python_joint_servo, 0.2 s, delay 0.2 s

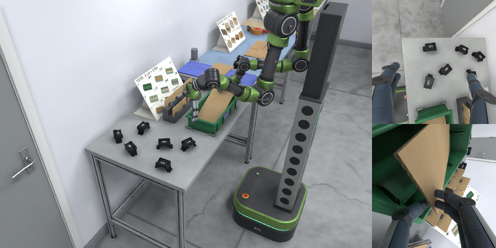R joints -23 -14 105 -3 -71 -37, 460 -9 985, 54 63 -56, 13 60 79, 0, tips 0 -8 145, 12 8 145, -12 7 145. L joints 54 2 123 35 -80 118, 410 572 1169, 24 34 -91, 97 -17 19, 126, tips 0 75 145, 12 -74 147, -12 -74 147. Torso joints 828. Base. Camera -270 1701 2032, 41 -70 -58, -87 -50 -1
right.servo_j([-0.401, -0.241, 1.835, -0.045, -1.245, -0.653])
right.gripper.move(0.000)
right.move_thumb(0.000, -0.008, 0.145)
right.move_index(0.012, 0.008, 0.145)
right.move_middle(-0.012, 0.007, 0.145)
left.servo_j([0.949, 0.030, 2.142, 0.615, -1.404, 2.052])
left.gripper.move(0.126)
left.move_thumb(0.000, 0.075, 0.145)
left.move_index(0.012, -0.074, 0.147)
left.move_middle(-0.012, -0.074, 0.147)
torso.move(0.828)
base.move(0.000, 0.000, 0.000)

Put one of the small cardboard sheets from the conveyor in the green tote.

right.servo_j([-0.435, -0.211, 1.824, -0.102, -1.337, -0.602])
right.move_thumb(0.000, 0.016, 0.132)
right.move_index(0.012, -0.014, 0.133)
right.move_middle(-0.012, -0.013, 0.133)
